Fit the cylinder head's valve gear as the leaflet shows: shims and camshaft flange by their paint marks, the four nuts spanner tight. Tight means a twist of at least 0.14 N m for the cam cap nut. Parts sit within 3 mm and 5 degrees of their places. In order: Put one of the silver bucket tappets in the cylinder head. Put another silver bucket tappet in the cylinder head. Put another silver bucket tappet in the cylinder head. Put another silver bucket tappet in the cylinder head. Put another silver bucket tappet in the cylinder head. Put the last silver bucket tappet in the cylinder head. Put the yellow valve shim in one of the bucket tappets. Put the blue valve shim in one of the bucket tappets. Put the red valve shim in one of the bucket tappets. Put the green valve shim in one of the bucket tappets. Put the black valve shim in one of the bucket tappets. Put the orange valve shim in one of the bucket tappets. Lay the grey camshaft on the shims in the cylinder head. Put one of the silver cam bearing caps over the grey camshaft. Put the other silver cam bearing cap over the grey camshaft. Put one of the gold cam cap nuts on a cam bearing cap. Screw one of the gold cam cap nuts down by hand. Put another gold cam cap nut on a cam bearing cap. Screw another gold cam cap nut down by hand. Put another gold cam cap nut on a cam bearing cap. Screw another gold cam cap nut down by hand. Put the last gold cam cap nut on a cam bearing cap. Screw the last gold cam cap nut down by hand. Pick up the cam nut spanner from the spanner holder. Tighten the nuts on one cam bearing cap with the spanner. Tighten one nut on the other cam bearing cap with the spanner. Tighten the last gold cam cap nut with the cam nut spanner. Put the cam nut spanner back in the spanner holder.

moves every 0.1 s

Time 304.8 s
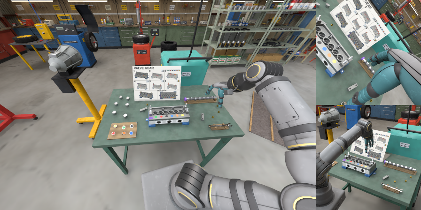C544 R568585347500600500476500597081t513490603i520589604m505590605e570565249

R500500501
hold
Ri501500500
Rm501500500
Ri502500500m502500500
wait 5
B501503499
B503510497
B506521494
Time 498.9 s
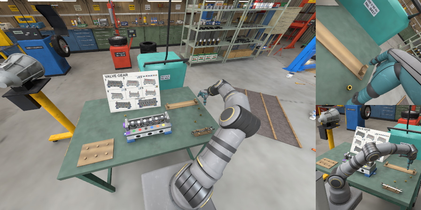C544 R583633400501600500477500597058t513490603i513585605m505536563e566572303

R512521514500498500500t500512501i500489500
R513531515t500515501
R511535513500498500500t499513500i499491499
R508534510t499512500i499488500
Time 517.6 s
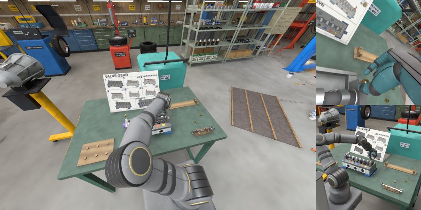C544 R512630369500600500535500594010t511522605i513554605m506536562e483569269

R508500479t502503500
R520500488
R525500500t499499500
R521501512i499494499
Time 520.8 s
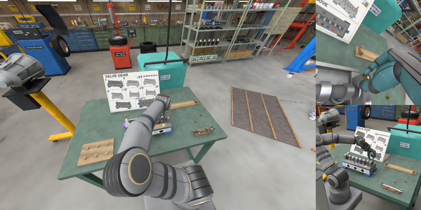C544 R512630365500600501535499594008t514525605i513555605m506536562e484569266

R525500499t499499500
R523500503i499494499
Ri499494500
R506500504i500498500
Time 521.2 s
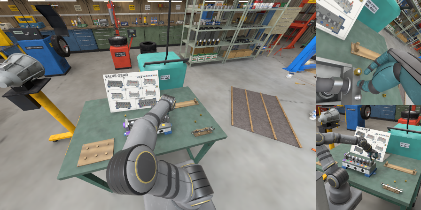C544 R517630365500600500535500594008t513525605i513555605m506536562e487566267

hold
Ri500501500
Ri500501500
R502499500t500498500i500503500
R506494498500499500500t500497500i500504500
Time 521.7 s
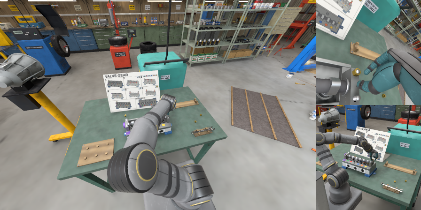C544 R518630365500600500535500594010t513523605i513555605m506536562e487566268

R513488495500498500500
R530487488500494500500
R547490483500491501500e534475493
R563496486500487501500
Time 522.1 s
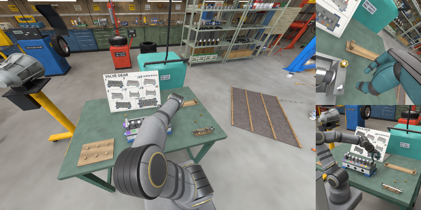C544 R525626363500600501531499595013t513522605i513558605m506536562e492562266

R570500496499485500500
R568504516499483500500
R563507534498483499500
R552507540500485500500
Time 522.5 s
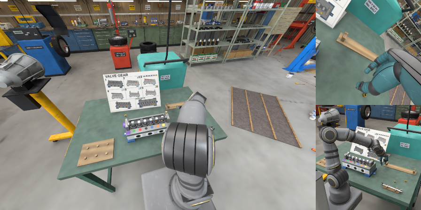C544 R547628366500600498512502599013t513521605i513558605m506536562e515551272

R543505538502488500500
R536504532504490500500
R534508529503491500500
R540519528502490500500
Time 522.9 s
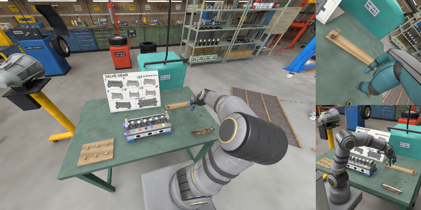C544 R558630376500600500501500600013t513521605i513558605m506536562e547552278

R549529529501489500500
R556537527500488500500
R558540524500489499500
R552538519500490499500
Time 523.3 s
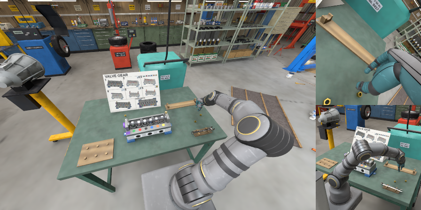C544 R575640383499600500489500599013t513521605i513558605m506536562e566562285

R544532514500491499500
R533524510
R523516507501495500500
R513509504
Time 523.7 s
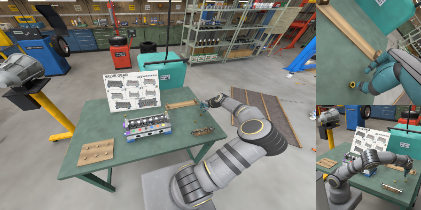C544 R584647386500600499482501598013t513521605i513558605m506536562e576573290

hold
R502501501
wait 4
R499499501
hold
hold
R499499500
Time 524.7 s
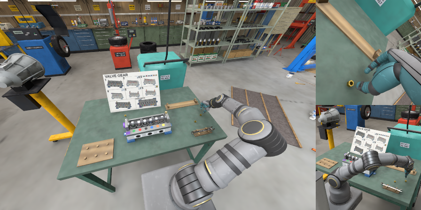C544 R586648387500600500481500598013t513521605i513558605m506536562e578574290

hold
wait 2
R500508500
R501517500499501500500
R501527500
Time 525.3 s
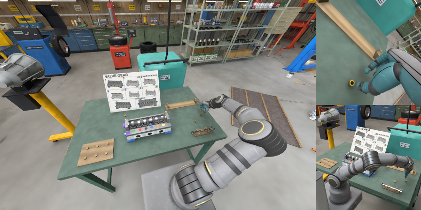C544 R586650387500600500481500598013t513521605i513558605m506536562e578575290

R501531500
R500529499
R500523500t500504500i500497500
R500515500t500506500i500495500
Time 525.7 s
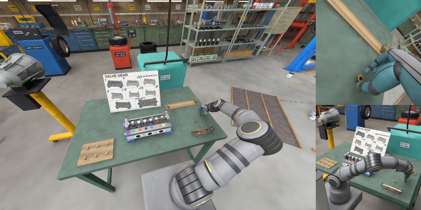C544 R586658387500600500482500598012t513522605i513557605m506536562e580578292

Rt500506500i500495500
R500504500t499505500i500495500
Rt500505500i501495500
Rt500505500i501494500
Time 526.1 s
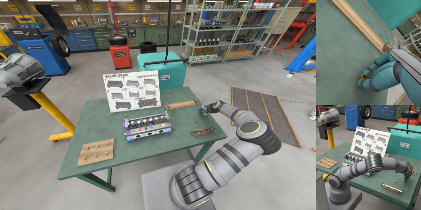C544 R586661387500600500482500598003t513528605i513552606m506536562e580579293

Rt500503499i500496499
Rt501508497i501492497m500500499
Rt501513495i502487495m500500497
Rt501514495i502487495
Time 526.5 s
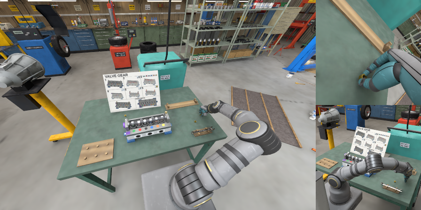C544 R586661387500600500482500598002t513529605i513550606m506536562e580579293

Rt501514495i502486495m500500497
Rm500500497
hold
Rm500500497
Re494494504
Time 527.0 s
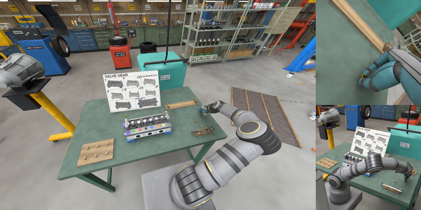C544 R586661387500600500482500598001t513530604i513550605m506537557e580579293

Re488489508
R499500500m500500498e482486512
Re479485514
Re477486515
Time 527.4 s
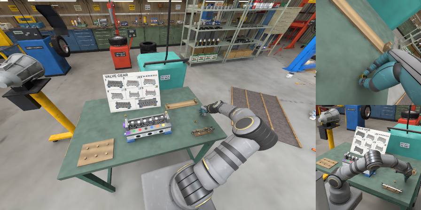C544 R586661387499600500482500598001t512530604i513550605m506537554e576576296

R500500501m500501499e477487516
Re476489516
Re476491517
Re474492517
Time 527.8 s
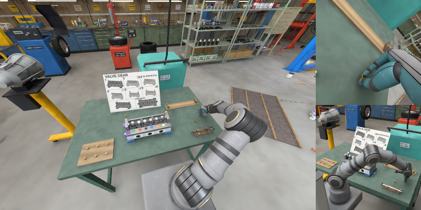C544 R586661387499600500481500598001t512530604i513550605m506538553e569572301

Re474493517
hold
hold
hold
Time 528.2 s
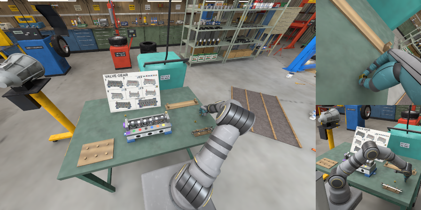C544 R586661387500600500481500598002t512530604i513550605m506538553e563571305

hold
hold
hold
R498491499
R494480497500499500500
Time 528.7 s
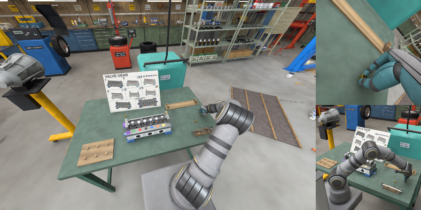C544 R586660387500600500482500598002t512530604i513550605m506538553e562570305

R482467492500497500500
R470458487500494500500
R460453483500492500500
R455450481500491500500
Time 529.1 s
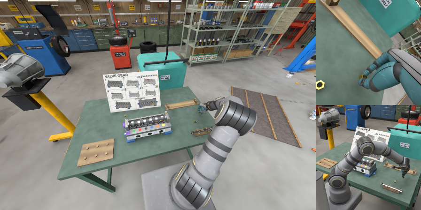C544 R579650384500600500477500597002t512530604i513550605m506538553e556563299

R451450479500490500500
R449451478500490500500
R446454477499490500500
R444459476499490500500
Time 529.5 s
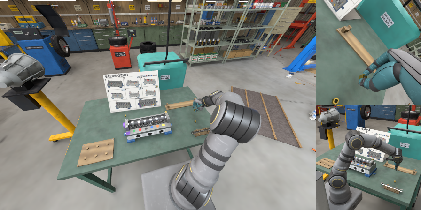C544 R564635377500600501468499595002t512530604i513550605m506538553e546554289

R440465475499490500500
R438472473499490500500
R435480472499489501500t503513496m500500499
R434487471499489501500
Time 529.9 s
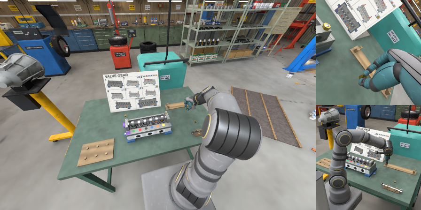C544 R546625369501600500458500591002t513530604i513550605m506538553e535550278

R434493471499490501500
R436497472500490500500
R443499475500492500500
R452500479500493500500
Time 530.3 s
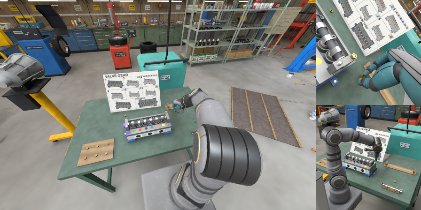C544 R529623362501600500450500586002t514530605i513550605m506538552e528549268

R465503485499495501500
R477505491t500514495
R489505496
R495504498
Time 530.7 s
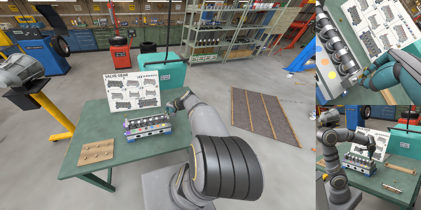C544 R517624357500600500445500584002t513530605i513550605m506538552e525549264

R499502500500499500500
hold
R500500501
hold
